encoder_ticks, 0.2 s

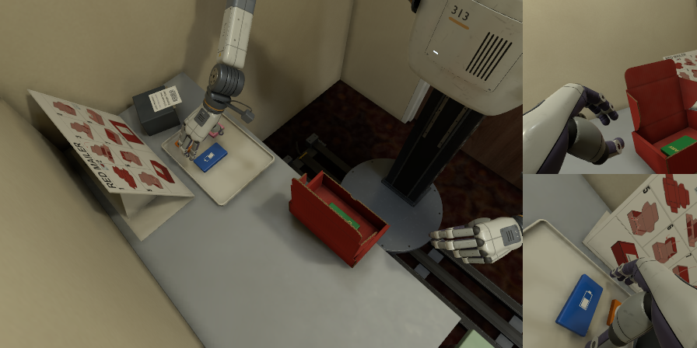R joints 82 70 -112 100 38 -41 57, 557 -418 890, 2 -17 -98, 100 2 2, 96, tips 15 -12 123, 21 104 125, 4 107 124, -12 107 121, -28 105 102. L joints 46 87 -105 137 -84 -42 160, 366 194 988, 47 -61 -64, -76 9 -64, 26, tips 15 -26 124, 24 -67 125, 6 -68 125, -10 -40 66, -21 -39 59. Torso joints 763. Base. Camera 760 143 1725, -27 -39 -88, -74 67 -8
2980,2839,776,3185,2481,1587,2701,96,15,-12,123,21,104,125,4,107,124,-12,107,121,-28,105,102,2566,3038,851,3605,1090,1573,3871,26,15,-26,124,24,-67,125,6,-68,125,-10,-40,66,-21,-39,59,763,0,0,2048

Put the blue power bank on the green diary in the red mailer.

2923,2808,783,3145,2423,1619,2752,96,15,-5,125,21,101,126,4,105,124,-12,107,121,-28,104,102,2566,3039,850,3605,1088,1572,3872,27,15,-27,124,23,-68,125,6,-68,125,-10,-40,66,-21,-39,59,763,0,0,2048
